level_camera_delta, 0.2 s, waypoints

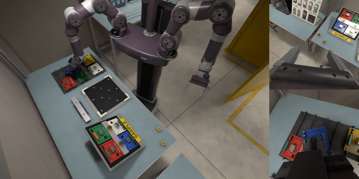R -506 897 822, -58 79 21, 34 -1 94, 21. L 357 734 455, -31 68 -66, -89 5 46, 94. Base. Camera 1835, 1 83 56, 100 -1 0

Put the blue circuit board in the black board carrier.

R520494455499461499491 L500500500500500500500 B500500500
